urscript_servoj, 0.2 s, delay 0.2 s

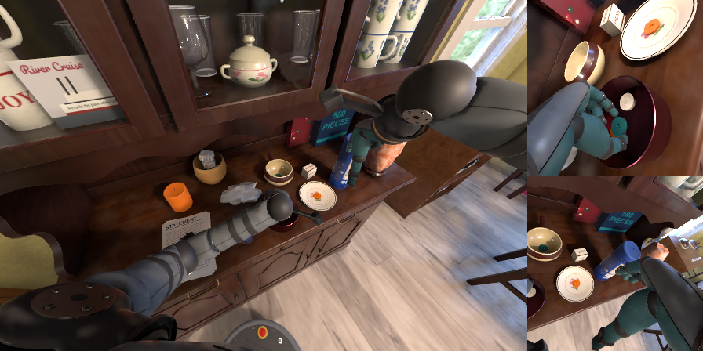R joints 108 33 -85 105 -107 89 -108, 478 -64 287, 0 0 -100, 100 0 0, 96, tips 15 -12 123, 21 106 124, 4 106 125, -13 107 122, -28 104 102. L joints 28 18 -45 106 -1 -96 45, 460 97 19, -2 18 -98, -100 -9 0, 18, tips 14 -24 125, 15 -71 125, 7 -43 74, -10 -41 66, -21 -39 60. Torso joints 747. Camera 130 26 559, 65 23 -72, 33 -94 0
servoj([1.8897, 0.5747, -1.4878, 1.8376, -1.8612, 1.5491, -1.8887]) # right
rq_move(0) # right
set_thumb([0.015, -0.012, 0.123]) # right
set_index([0.021, 0.106, 0.124]) # right
set_middle([0.004, 0.106, 0.125]) # right
set_ring([-0.013, 0.107, 0.122]) # right
set_little([-0.028, 0.104, 0.102]) # right
servoj([0.4952, 0.3080, -0.7850, 1.8548, -0.0239, -1.6732, 0.7785]) # left
rq_move(206) # left
set_thumb([0.014, -0.024, 0.125]) # left
set_index([0.015, -0.071, 0.125]) # left
set_middle([0.007, -0.043, 0.074]) # left
set_ring([-0.010, -0.041, 0.066]) # left
set_little([-0.021, -0.039, 0.060]) # left
set_torso([0.747])

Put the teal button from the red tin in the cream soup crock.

servoj([1.8894, 0.5740, -1.4878, 1.8354, -1.8611, 1.5487, -1.8900]) # right
servoj([0.4922, 0.3100, -0.7840, 1.8529, -0.0230, -1.6666, 0.7801]) # left
rq_move(255) # left
set_thumb([0.015, -0.030, 0.124]) # left
set_index([0.016, -0.065, 0.124]) # left
set_ring([-0.010, -0.041, 0.065]) # left
